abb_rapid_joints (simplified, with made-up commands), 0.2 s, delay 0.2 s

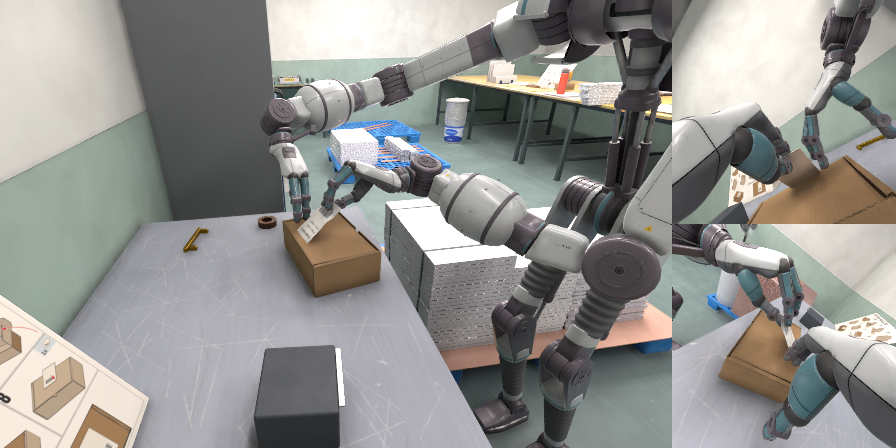R joints 62 53 -57 80 107 -69 -74, 686 -317 107, 1 7 -100, 7 100 7, 110, tips 21 -7 153, 30 123 155, 6 124 155. L joints 31 3 -62 99 -66 -68 73, 632 -199 154, 80 4 -60, -60 -2 -80, 0, tips 22 -48 153, 30 -64 155, 5 -64 154. Torso joints 545. Base. Camera 892 564 496, -30 -84 -44, -94 34 -2
T_ROB_R: MoveAbsJ [61.9,53.0,-57.1,79.9,106.7,-69.5,-74.3], v10, fine, tool0;
T_ROB_R: g_MoveTo 109.6;
T_ROB_R: Set_thumb [20.8,-6.5,153.1];
T_ROB_R: Set_index [29.7,123.1,154.7];
T_ROB_R: Set_middle [5.6,123.8,154.9];
T_ROB_L: MoveAbsJ [30.5,2.5,-61.6,99.2,-66.2,-68.1,73.3], v10, fine, tool0;
T_ROB_L: g_MoveTo 0.0;
T_ROB_L: Set_thumb [21.8,-48.4,152.8];
T_ROB_L: Set_index [30.1,-63.6,154.5];
T_ROB_L: Set_middle [5.5,-63.8,154.3];
Set_torso [545.1];
Set_base [0.0,0.0,0.0];

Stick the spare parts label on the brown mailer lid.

T_ROB_R: MoveAbsJ [63.4,53.3,-58.2,80.9,106.9,-69.7,-72.6], v30, fine, tool0;
T_ROB_R: g_MoveTo 109.3;
T_ROB_R: Set_thumb [20.9,-6.4,153.1];
T_ROB_R: Set_index [29.7,123.0,154.8];
T_ROB_R: Set_middle [5.6,122.7,154.9];
T_ROB_L: MoveAbsJ [28.8,3.2,-63.3,96.8,-70.8,-67.9,78.3], v100, fine, tool0;
T_ROB_L: Set_thumb [23.7,-65.0,146.9];
T_ROB_L: Set_index [29.3,-53.2,150.4];
T_ROB_L: Set_middle [6.0,-58.6,151.6];
Set_base [0.0,0.1,0.0];
